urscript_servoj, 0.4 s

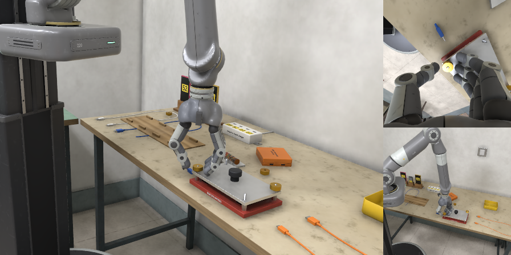R joints -13 48 -3 124 11 10 -27, 465 71 65, 0 0 -100, 93 38 0, 36, tips 0 -30 175, 30 28 178, 0 29 178, -30 29 178. Torso joints 888. Base. Camera 874 -800 458, -42 86 -30, 89 46 5
servoj([-0.2248, 0.8337, -0.0523, 2.1572, 0.1920, 0.1787, -0.4737])
rq_move(195)
set_thumb([0.000, -0.030, 0.175])
set_index([0.030, 0.028, 0.178])
set_middle([0.000, 0.029, 0.178])
set_ring([-0.030, 0.029, 0.178])
set_torso([0.888])
set_base([0.000, 0.000, 0.0000])

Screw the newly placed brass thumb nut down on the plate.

servoj([-0.1387, 0.8348, 0.0337, 2.1535, -0.2194, 0.1781, -0.9210])
set_thumb([0.000, -0.031, 0.175])
